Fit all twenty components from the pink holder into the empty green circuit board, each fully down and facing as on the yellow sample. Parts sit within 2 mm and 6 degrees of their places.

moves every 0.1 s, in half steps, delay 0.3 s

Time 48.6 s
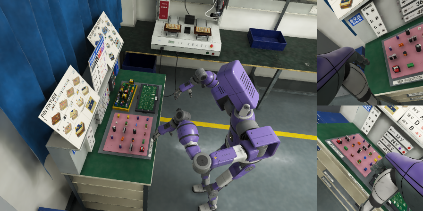C547 R565799550500600500402500481096t515488623i521606624m504606625r487607622e643797575 L526803464500600500598500519096t515512623i521394624m504394625r487393622e573766397

hold
R498496501 L503498489e502490487
R492492502500502500500 L510492472500498500500e504476470
R488488504 L512488459e509474459
R487488505500502500500 L516486453500496500500
R487484505500502500500 L516484450
R486484503500502500500 L517486448499496498500
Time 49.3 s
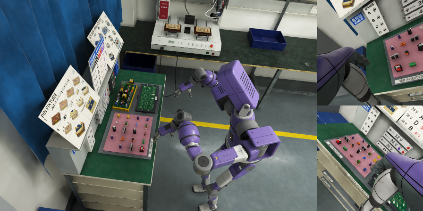C547 R564798550500600500402500482096t515488623i521606624m504606625r487607622e642796576 L527802461500600500598500520096t515512623i521394624m504394625r487393622e573764394

R482482505500504500500 L519484442499496498500
R482482505500504500500 L520482437500496500500
R480480506500504500500 L522480431500496500500
R479478507 L525480428500494500500
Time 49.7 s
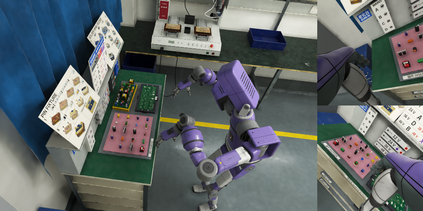C547 R561795551500600500401500483096t515488623i521606624m504606625r487607622e639793578 L531799450500600500597500523096t515512623i521394624m504394625r487393622e577761384

R477476508500504500500 L525478420499494498500
R477474508500504500500 L525476416499494498500
R475472509501504502500 L530474411499494498500
R475472509501504502500 L530474409500494500500
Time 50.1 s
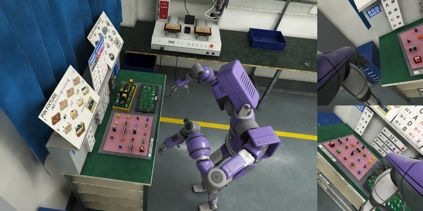C547 R557790553500600499401500486096t515488623i521606624m504606625r487607622e634789581 L536795435499600500597500526096t515512623i521394624m504394625r487393622e584759372

R475472509500506500500 L531474406500494500500
R475472509500506500500 L530474404499494498500
R475474509500504500500 L530472404499494498500
R475474509500504500500 L530472404500492500500
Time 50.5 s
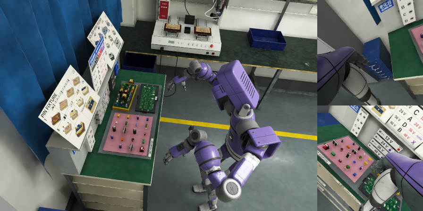C547 R552784555500600499401500489096t515488623i521606624m504606625r487607622e628783584 L542789415499600500595500530096t515512623i521394624m504394625r487393622e597756358

R475474509500504500500 L529474407500492500500
R477476508501504502500 L530474409500494500500
R479478507501504502500 L529476414500494500500
R480478506500504500500 L526478422499494498500
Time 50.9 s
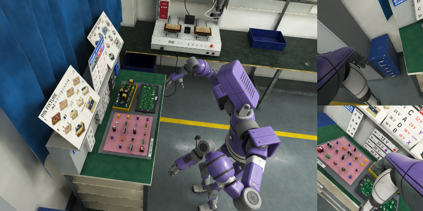C547 R546779557501600499400500493096t515488623i521606624m504606625r487607622e623776586 L548783395500600500594500535096t515512623i521394624m504394625r487393622e615754346

R480480506500504500500 L525478423499494498500
R482482505 L521478430500496500500
R485484506500502500500 L520482437500496500500
R487486505500504500500 L521484441500496500500
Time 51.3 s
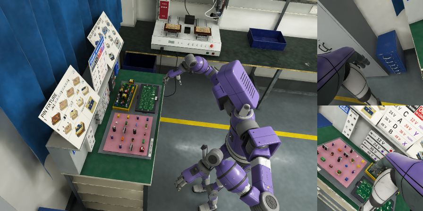C547 R542774558500600499400500495096t515488623i521606624m504606625r487607622e619771588 L554778377500600500592500539096t515512623i521394624m504394625r487393622e631752341

R487488505 L518486445500496500500
R488488504 L516486450500496500500
R492490502 L514486454500496500500
L513488457
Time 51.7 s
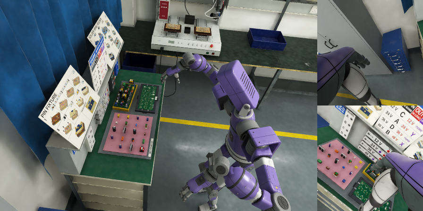C547 R539771559500600499400500498096t515488623i521606624m504606625r487607622e617766588 L559774364500600500591500541096t515512623i521394624m504394625r487393622e643751339

L511492469500498500500
L506496486
R498500501500502500500
hold
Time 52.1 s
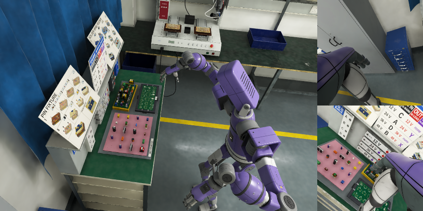C547 R537769560500600499400500498096t515488623i521606624m504606625r487607622e615764588 L562772354500600501590500543096t515512623i521394624m504394625r487393622e650750339

R500500500
B501499499
B502496498
B504491495
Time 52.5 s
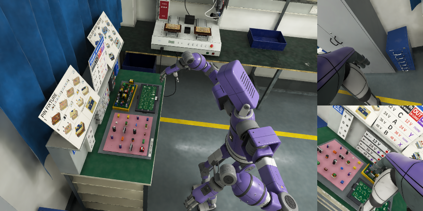C547 R537769560500600499400500499096t515488623i521606624m504606625r487607622e615764588 L562771353500600500590500544096t515512623i521394624m504394625r487393622e651750339

B507486493
B509482490
B511478488
B513474486
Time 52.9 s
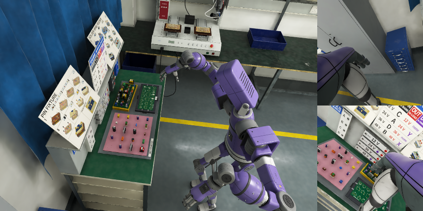C547 R537769562500600500400500500096t515488623i521606624m504606625r487607622e615764590 L560771356500600501590500543096t515512623i521394624m504394625r487393622e649750341

B515472485
B516468483
B517466482
B518464481
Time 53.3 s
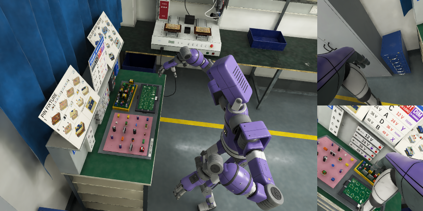C547 R534769575500600499400500503096t515488623i521606624m504606625r487607622e613764599 L549771368500600501592500540096t515512623i521394624m504394625r487393622e638750349

B519462480
B519462479
B519461479
B519461479
